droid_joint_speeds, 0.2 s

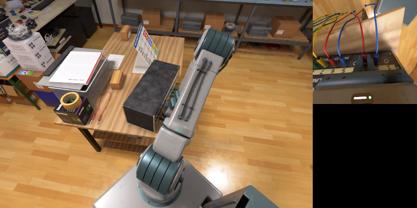R joints 75 54 15 121 58 11 -147, 325 -325 810, 33 14 -93, -39 92 -1, 12. Torso joints 610. Base. Head -44 52. Camera -25 96 1615, 44 -43 -79, -70 -72 0

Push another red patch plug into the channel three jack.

[0.02, 0.00, 0.02, 0.01, 0.00, -0.01, -0.01, 1.00, 0.000, 0.002, 0.000, 0.01, 0.00, 0.00]
